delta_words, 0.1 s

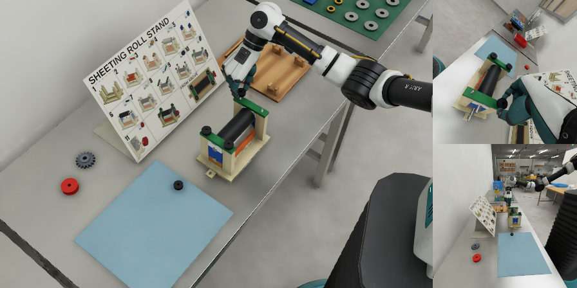R 67 1068 928, 0 100 0, -70 0 -72, 12, tips 15 28 124, 15 65 125, 6 45 62, -10 42 56, -22 42 51. Base. Camera 1233, 0 82 57, 100 0 0

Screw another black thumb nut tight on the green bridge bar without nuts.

R left 1 down 4 near 1 close 12t502510497i501491497m500500500r500500500l501500500 B500500500
